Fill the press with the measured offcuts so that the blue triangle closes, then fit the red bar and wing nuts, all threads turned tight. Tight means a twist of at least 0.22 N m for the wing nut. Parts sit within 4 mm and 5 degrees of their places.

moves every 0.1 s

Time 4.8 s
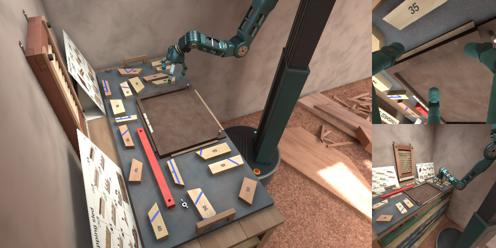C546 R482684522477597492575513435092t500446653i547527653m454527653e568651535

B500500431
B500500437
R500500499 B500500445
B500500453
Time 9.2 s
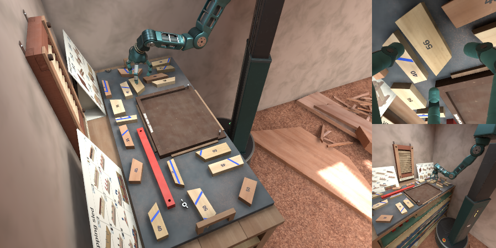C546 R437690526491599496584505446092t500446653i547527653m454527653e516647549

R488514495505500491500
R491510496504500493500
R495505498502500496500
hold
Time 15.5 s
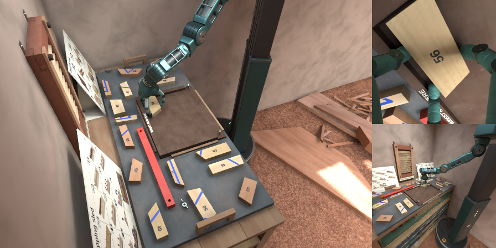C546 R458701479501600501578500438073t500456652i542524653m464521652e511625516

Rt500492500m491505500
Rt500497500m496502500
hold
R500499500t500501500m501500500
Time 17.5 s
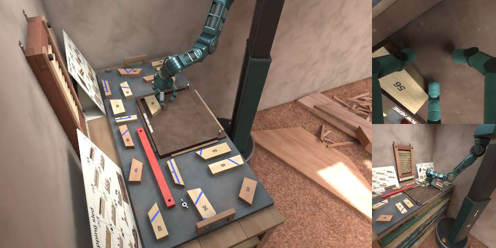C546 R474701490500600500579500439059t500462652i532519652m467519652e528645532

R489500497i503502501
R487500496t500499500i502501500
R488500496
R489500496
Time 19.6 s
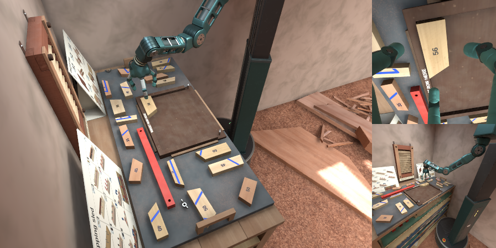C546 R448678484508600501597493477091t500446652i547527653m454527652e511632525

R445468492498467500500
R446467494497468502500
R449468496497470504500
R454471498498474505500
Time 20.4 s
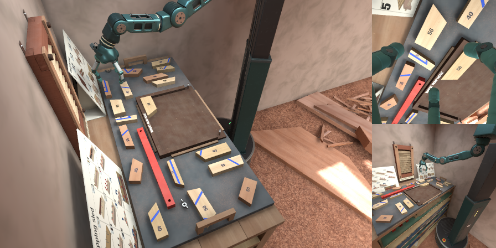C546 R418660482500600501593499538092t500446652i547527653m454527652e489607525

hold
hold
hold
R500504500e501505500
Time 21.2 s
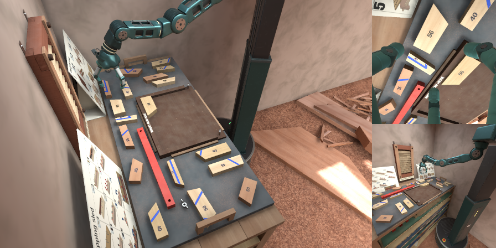C546 R418668482500600500593500537092t500446652i547527653m454527652e489614525

R500530500e501525501
R500526500e501524501
R500523501e500524500
R500522500e500524500
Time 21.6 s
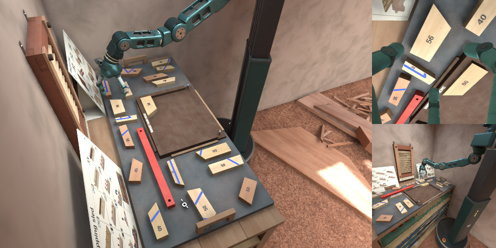C546 R418679482500600500593500537092t500446652i547527653m454527652e489625525

R500523500e500524500
R500523500e500524500
R500523500e500524500
R500521500e500523500
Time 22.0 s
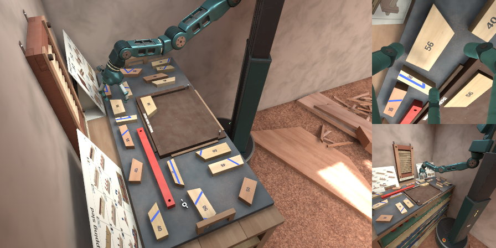C546 R418689482500600500593500537092t500446652i547527653m454527652e489635525

R500517500e500523500
R500510500e500515500
hold
hold
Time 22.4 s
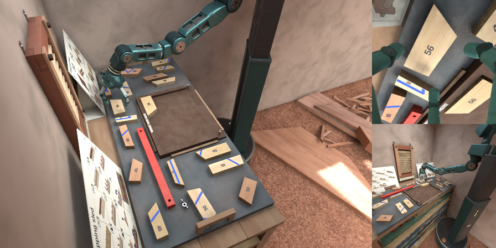C546 R418692482500600500593500537092t500446652i547527653m454527652e489641525

hold
hold
hold
R500512500
R500522501
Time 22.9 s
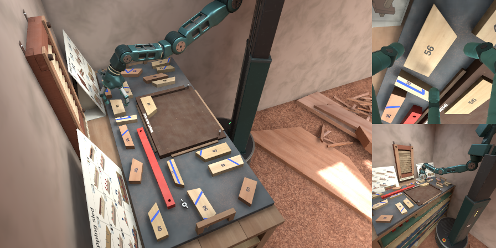C546 R418694482500600500593500537092t500446652i547527653m453527652e489641525

R501524501
R500519500
R500515500
R500510500
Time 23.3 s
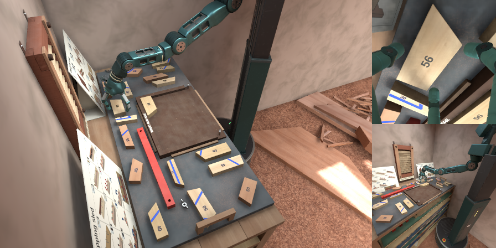C546 R418703482500600501593500537092t500446652i547527653m453527652e489641525

hold
R500501500
hold
Rt500506500i495497500m505497500
Rt500511500i490494500m510494500
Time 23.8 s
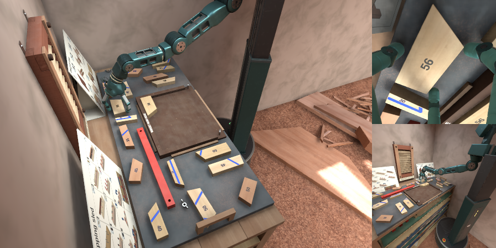C546 R418704482500600500593500537092t500446652i547527653m454527652e489641525

Rt500512500i490494500m511494500
Rt500503500i498499500m502499500
R500500500t500503499i497498499m503498499
Rt500507498i492495498m507496498
Rt500510498i489493498m511493498
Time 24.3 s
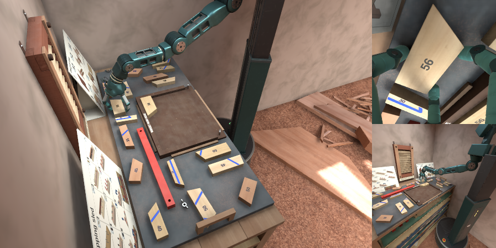C546 R418704482500600500593500537073t500453652i538522652m462522652e489641525

hold
Rt500514498i490494498m510493498
Rt500513498m509494498
Ri492494498m508494498
Ri493494498m507494498
Ri493494498m507494498
R500491500i493494498m507493498
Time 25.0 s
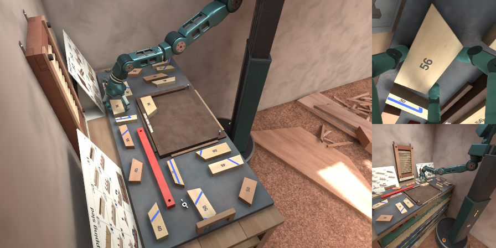C546 R418704482500600500593500537070t500453652i536521652m465520652e489641525

R501476499i494493498m507493498
R508467489i494493498m506493498
R521469473i494493498m506492498
R533477459i495492499m506492499
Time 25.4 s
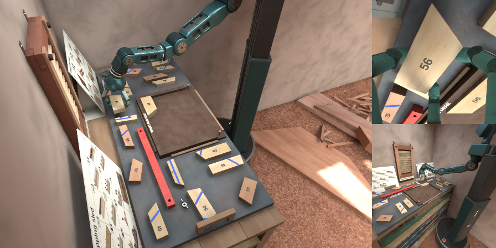C546 R420694479500600500593500537069t500453652i535520652m465520651e491641522

R541487453i495492499m506492499
R546494453i495492499m505492499
R549497455i495492498m505491498
R551499458i495492498m505491498
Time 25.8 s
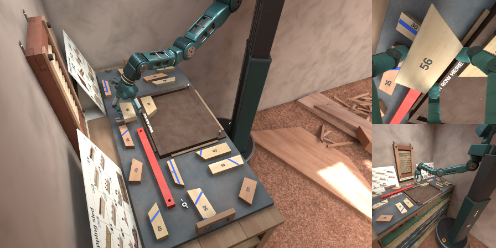C546 R439689457500600500593500537069t500453652i535520652m465520652e501641511

R552500460i496492498m505491498
R554500462i496492498m504491498
R555501464i496491499m504491498
R556503467i497491499m504491498
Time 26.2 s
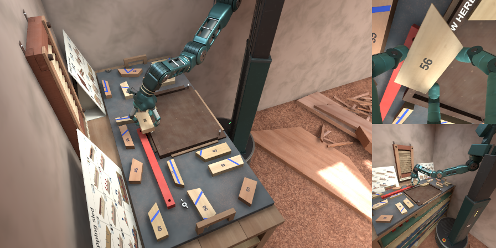C546 R462690440500600500593500537069t500453652i535520652m465520652e513642502

R556506471i497491499m504491499
R549507478i497491499m504491499
R538507485i497491499m504491499
R522505491i497491499m504491498
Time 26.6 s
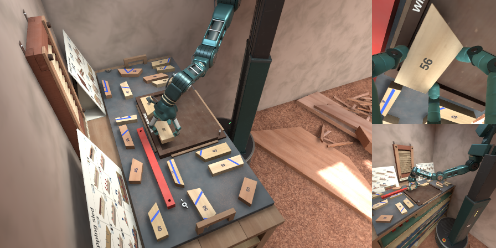C546 R480692431500600501593500537070t500453652i536521652m465520652e524643497

R509502497i497491499m504491498
Ri497491498m504491498
Ri497491499m504491499
Ri497491499m504491499
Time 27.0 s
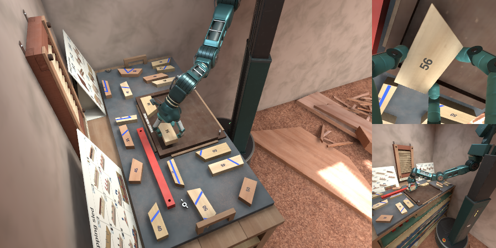C546 R484693429500600500593500537069t500453652i535520652m465520652e525643496

Ri497491499m504491499
Ri497491498m504491498
R501500500i497491498m504491498
R501502500499500500500i497491499m504491498
R501507501i497491499m504491499
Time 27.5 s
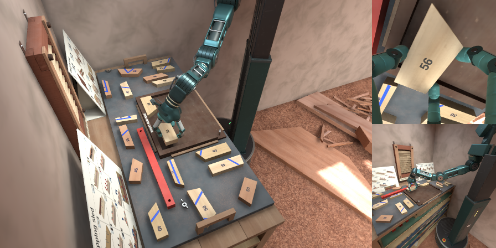C546 R484693429500600500593500537069t500453652i535520652m465520652e525643497

R500511501i497491499m504491499
R500514500i497491499m504491499
R500513500i497491499m504491498
R500510500i497491499m504491498
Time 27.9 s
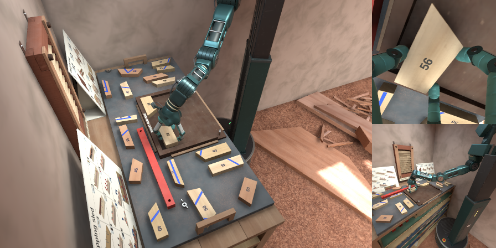C546 R485699429500600500593500537070t500453652i536521652m465520652e526645497

R500507500i497491499m504491498
R500504500i497491499m504491499
Rt500510499i497494499m503494499
R500501501t500503500i499498500m501498500
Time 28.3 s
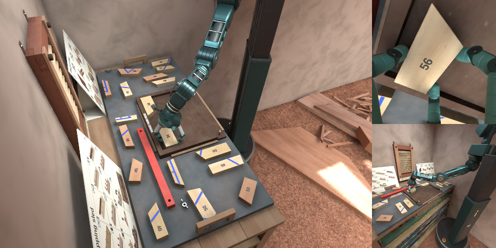C546 R485701429500600500593500537070t500453652i536521652m465520652e526645497

Rt500499500i501500500m499500500
Rt500499500i501501500m499501500
R500500500t500499500i502501500m498501500
Rt500498500i503502500m498501500
Rt500495500i507504500m493504500
Ri508504500m492505500
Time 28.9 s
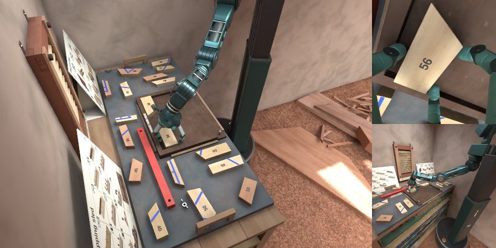C546 R485701429500600500593500537081t500447652i540523652m460523652e526645497

Rt500498500i505503500m494503500
Rt500501500
R500500500500500501500t500501500
R500499500498500506500
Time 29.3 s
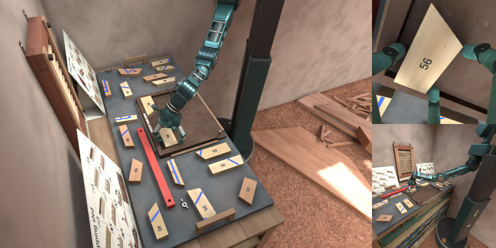C546 R484701429499600499593501537086t500447652i544525652m456525652e526645497

R501498501495500512500t500501500
R503498502494500514500
R503497502494500514500
R502498501496500510500
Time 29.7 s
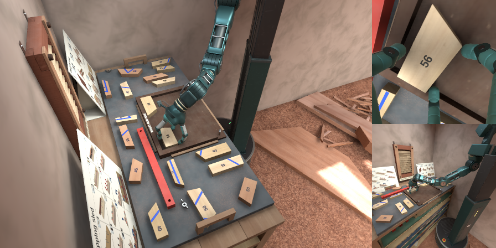C546 R485700429481598492591520537086t500448652i544525652m456525652e532656502

R500500500498500506500
R496500498
R494500496
R492499495
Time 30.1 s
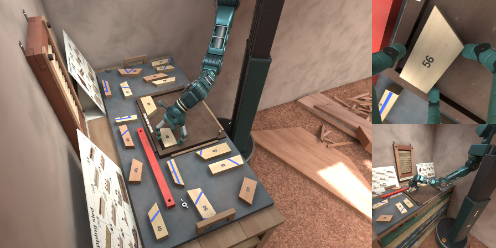C546 R483700428476597491590525536086t500448652i544525652m456525652e533657503

R491500495
R491500495
R492500496
R495499497
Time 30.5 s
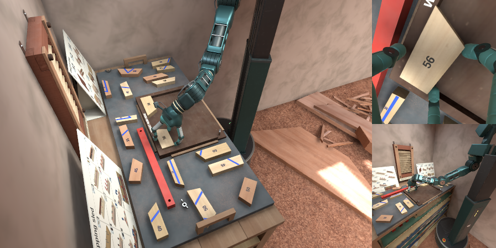C546 R480700427477597491590525536086t500448652i544526652m456525652e531653501

R497499498m499500501
Ri500500501
hold
hold
R501498500
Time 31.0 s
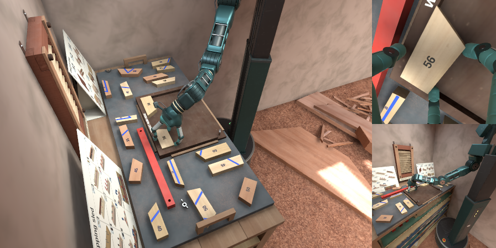C546 R480700427477597491590525537087t500448652i545526653m456525653e531653500

R505495502
R506489502501500496500
R503482502503500492500t500498500i502501500m497502500
R495475505505501488500
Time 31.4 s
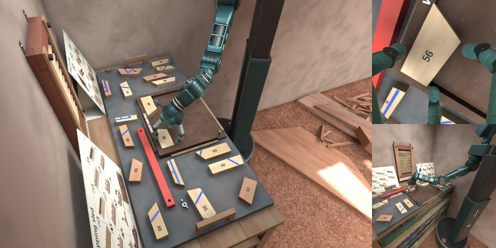C546 R481695427482598492591520537087t500448652i545526653m455526653e530652500

R486476510507503485500t500498500
R471484522505506489500
R459494535503509494500
R455501544502511497500
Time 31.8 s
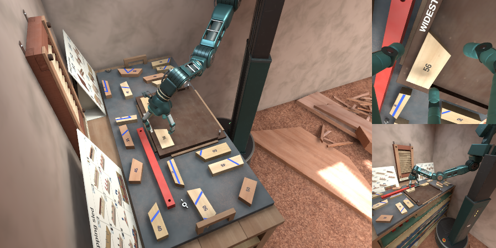C546 R471689436497600500595503530091t500446652i546527653m453527653e520644500

R455500546502511498500
R458500547502511498500
R460500548502510498500
R461500549501510499500
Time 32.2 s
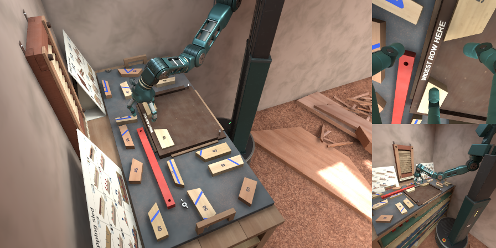C546 R454689456500600502599499515091t500446652i546527653m453527653e510648509

R463500551501510499500
R465500553501511499500
R467499553501511499500
R469500555501510499500
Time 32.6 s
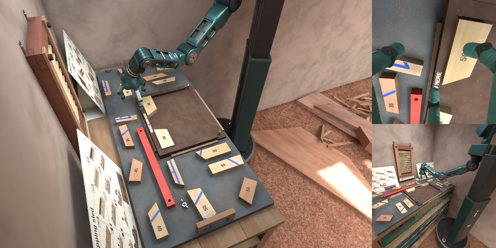C546 R439689479502600503600498499091t500446652i546527653m453527653e502652519

R471500555500510500500
R473500557500510500500
R475499557500510500500
R478500559500510500500
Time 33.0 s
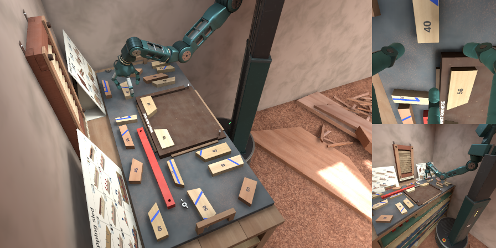C546 R428688503503600502599497485091t500446652i546527653m453527653e496656531

R480500559500510501500
R483500560500510501500
R485501561500510501500
R488501562500510501500
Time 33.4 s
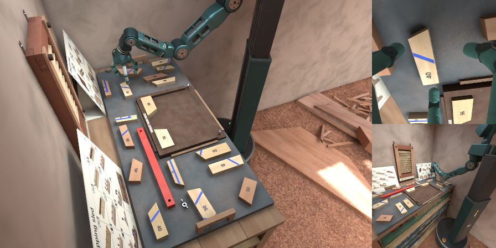C546 R421689528502600501595498470091t500446652i546527653m453527653e492659544

R490500562500510501500
R494500561500510501500
R496501559500509502500
R498508546500507501500
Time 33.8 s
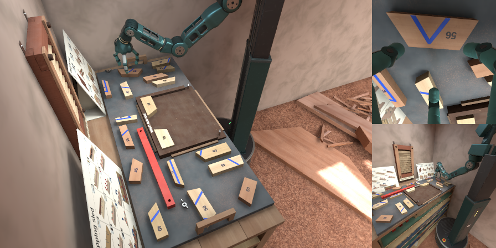C546 R419689551501600500591499458091t500446652i546527653m453527653e492663557

R499513530500505501500
R500511514
hold
hold
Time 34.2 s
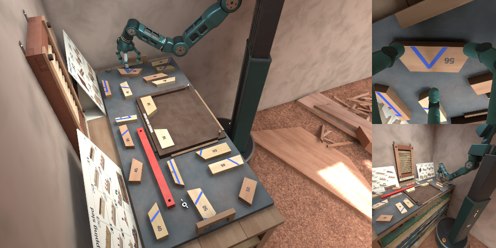C546 R418693562500600500588500453092t500446652i546527653m453527653e493665561

hold
R499505500500501500500
R498510500500502500500
R499513500
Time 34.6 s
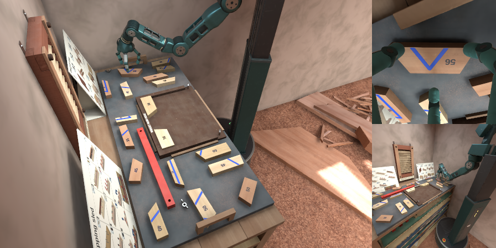C546 R418695562500600500588500452092t500446652i546527653m453527653e493665561

R499514500500501500500
R500517500
R500517500
R500514500
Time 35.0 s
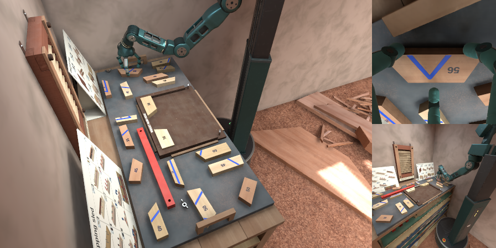C546 R418701562500600500587500451092t500446652i546527653m453527653e495667561

R500509500
R500505500
hold
hold
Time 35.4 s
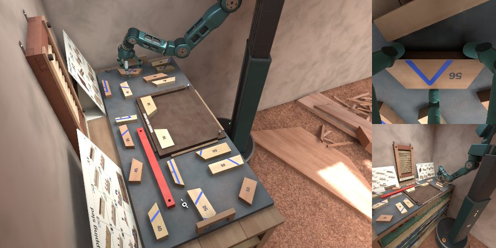C546 R418704562500600500587500451092t500446652i546527653m453527653e496667561

Rt500503500i498499500m502499500
Rt500508500i493496500m507496500
Rt500512500i490494500m510494500
Rt500512500i490494500m510494500
Rt500502499i497498499m503498499
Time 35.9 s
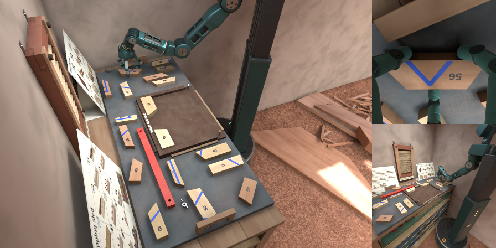C546 R418704562500600500587500451073t500457653i538522653m459524653e496667561

Rt500503499i494496498m508495498
Rt500506498i490494497m514492497
Rt500508499i489494498m515492497
Rt500510499i488494498m517490497
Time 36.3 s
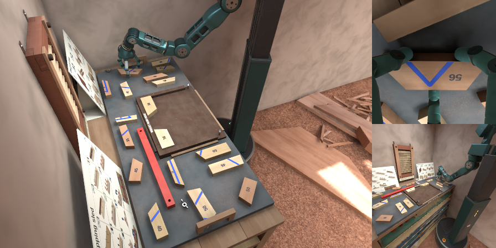C546 R418704562500600500587500451069t500459652i535520652m459524653e496667561

Ri489494498m516491497
hold
Rt500507498
hold
R500497500
R500484500
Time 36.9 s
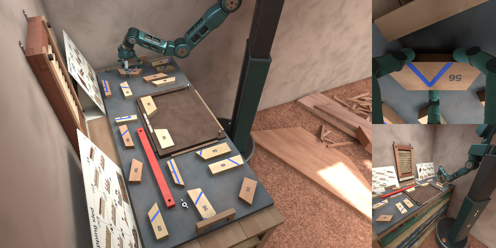C546 R418703562500600500587500451067t500461652i534519652m458524653e496667561

R501470499
R503459493500498500500
R506458483500496499500
R512472465500492499500
